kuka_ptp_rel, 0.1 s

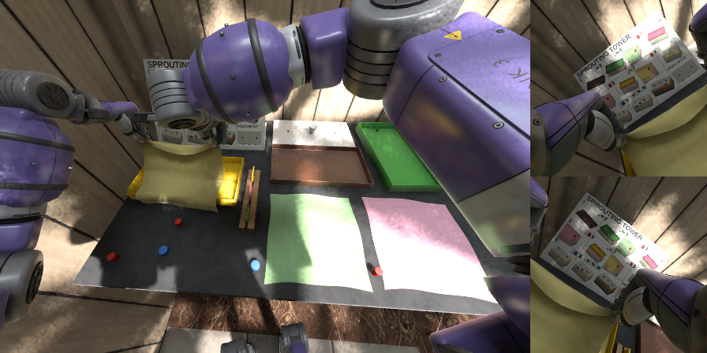R joints 129 7 -109 91 58 -82 107, 578 44 159, 11 -3 -99, 95 -28 11, 0, tips 15 36 126, 21 51 126, 3 50 127, -13 47 122. L joints 73 33 -18 92 42 -81 3, 635 240 160, 10 -3 -99, -95 28 -11, 0, tips 15 -37 125, 22 -50 125, 4 -48 126, -13 -47 122. Torso joints 407. Base. Camera 169 -16 481, 61 -13 -78, -21 -98 0

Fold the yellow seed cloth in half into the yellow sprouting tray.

R: PTP_REL {A1 -0.10, A2 -0.02, A3 -0.05, A4 -0.06, A5 -0.09, A6 0.06, A7 0.03}
L: PTP_REL {A1 -0.01, A2 0.00, A3 0.00, A4 -0.11, A5 0.01, A6 0.09, A7 -0.08}
L: GRIP(0.4)
